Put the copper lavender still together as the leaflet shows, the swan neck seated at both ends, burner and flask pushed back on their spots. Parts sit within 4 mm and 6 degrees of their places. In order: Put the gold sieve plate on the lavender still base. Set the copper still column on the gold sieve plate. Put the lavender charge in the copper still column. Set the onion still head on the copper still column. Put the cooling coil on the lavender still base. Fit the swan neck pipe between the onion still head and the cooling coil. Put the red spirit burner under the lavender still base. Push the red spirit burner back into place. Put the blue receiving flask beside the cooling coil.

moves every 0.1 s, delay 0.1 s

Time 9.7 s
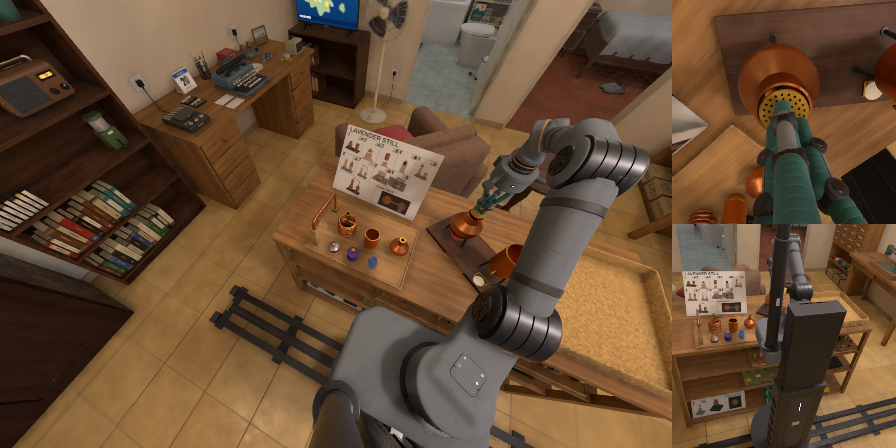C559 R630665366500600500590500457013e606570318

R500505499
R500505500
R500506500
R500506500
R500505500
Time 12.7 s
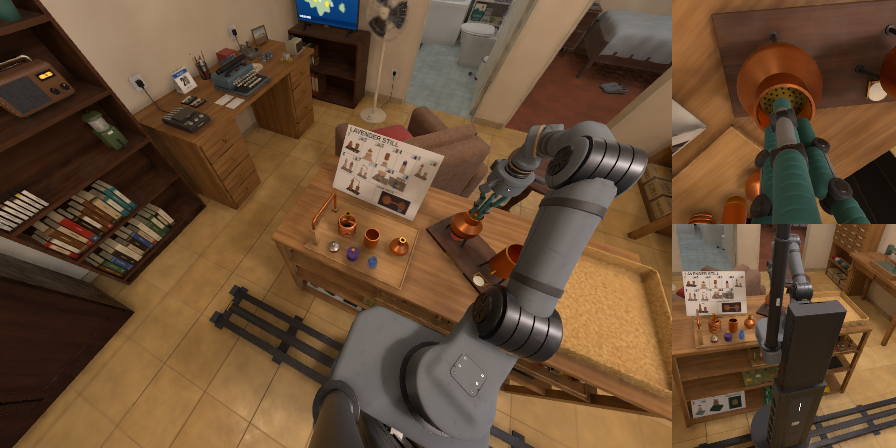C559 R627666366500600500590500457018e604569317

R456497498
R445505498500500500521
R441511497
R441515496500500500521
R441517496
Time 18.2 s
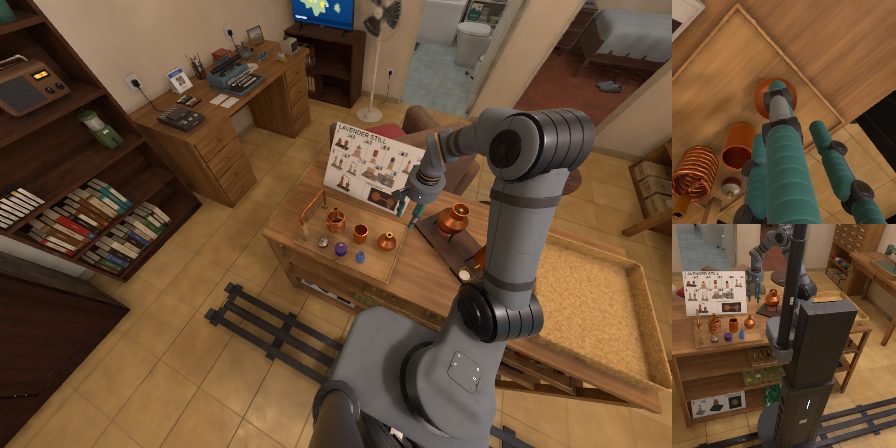C558 R563667360500600501590501457050e567556315

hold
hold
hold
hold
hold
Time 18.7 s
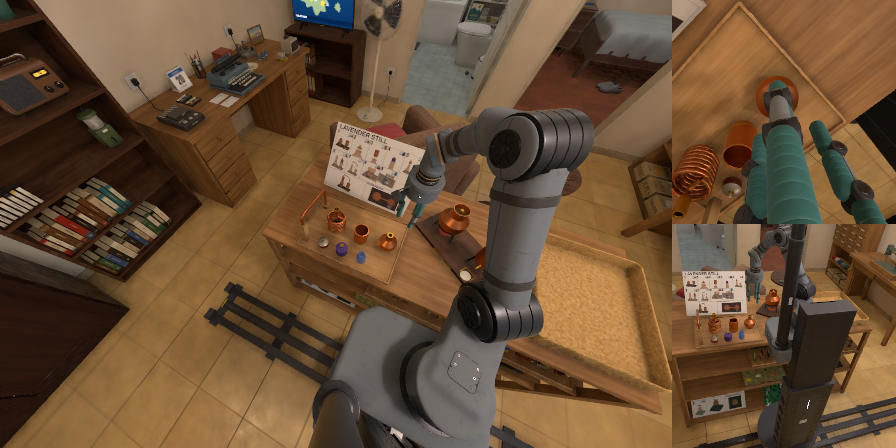C559 R563667359500600501590500457050e569556314

R487506501
R476513502500500500515
R465521504
R458525506500500500527
R455528507
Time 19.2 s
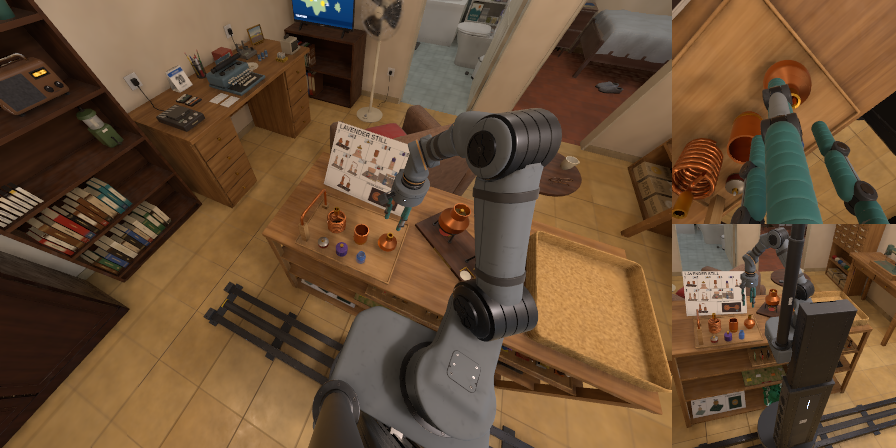C559 R550675361500600500590500457062e560560320

R456528507500500500520
R458525507
R461522506
R470516504
R480511502
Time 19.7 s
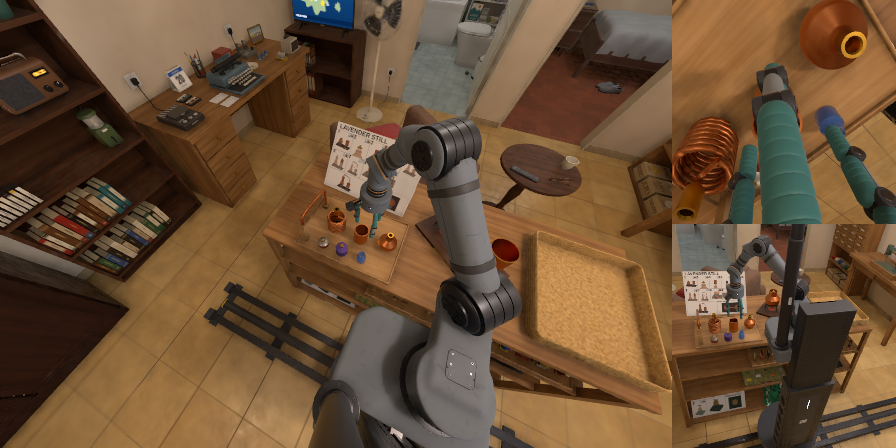C559 R529688364501600499590499457082e545570329

R491505501
hold
hold
hold
hold
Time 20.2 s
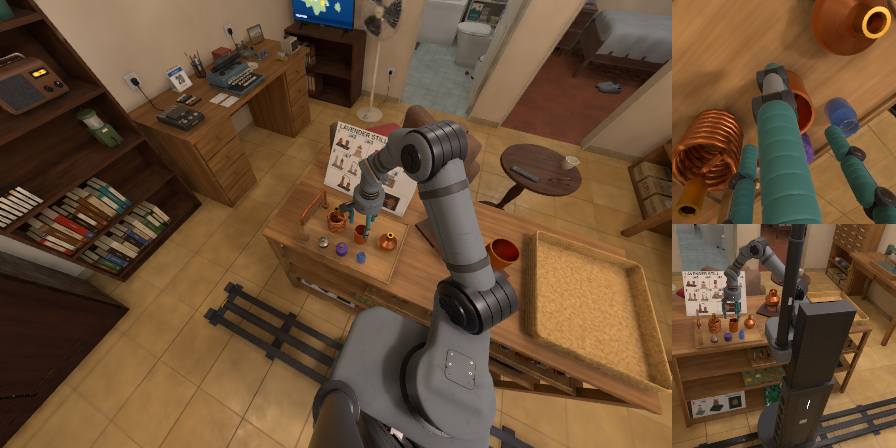C559 R527689364500600500590500457082e543571330

R499509498500499501500
R498518496
R498523497
R499522499
R500516500
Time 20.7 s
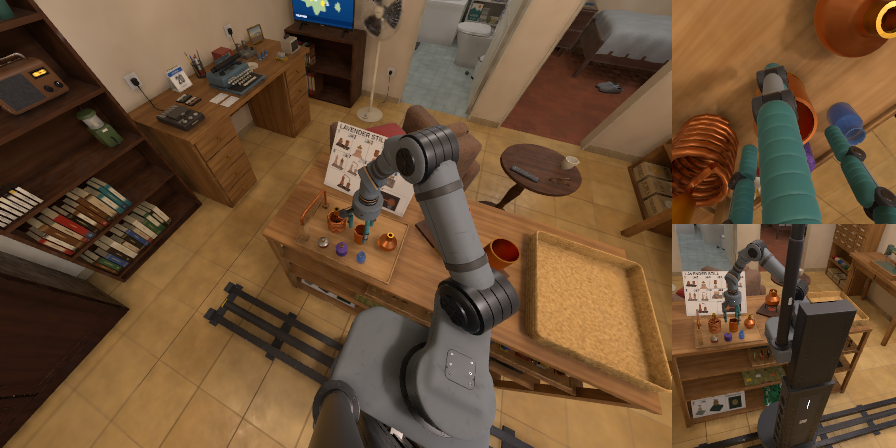C559 R526698363500600500591500458082e541576332

R500509500500500500468
R500505500
R500503500
hold
hold
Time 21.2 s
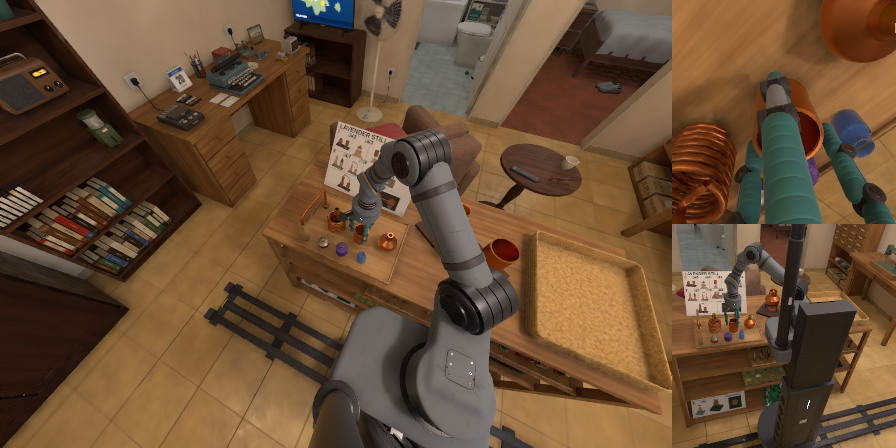C559 R526701363500600500591500458058e541578334

R500500500
hold
R500498500
R501487500500500500490
R503474500
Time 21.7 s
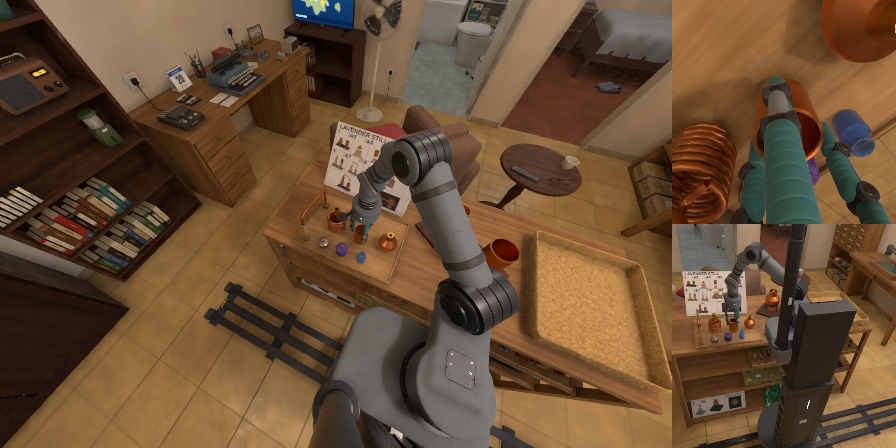C559 R526699363500600500591500458057e541577333

R513461501
R524452503500500500500
R536452506
R544457507
R551462509
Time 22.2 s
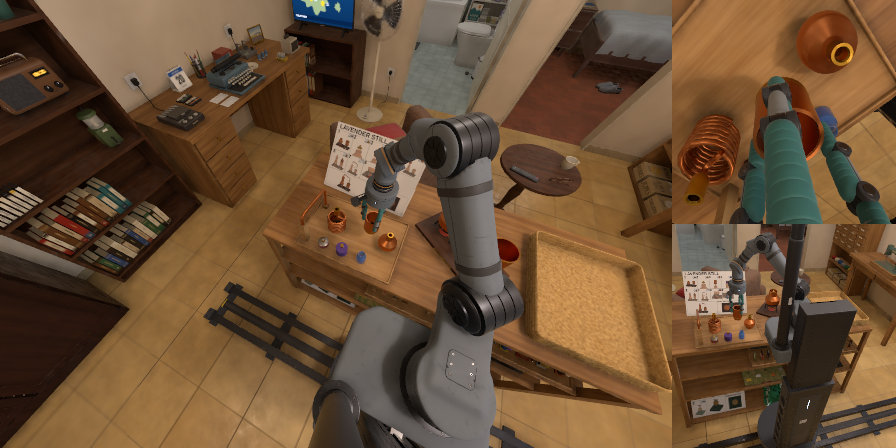C559 R541676365499600500591501458057e554562324

R554467509
R557470509
R558473508500501499500
R559476507
R559478507
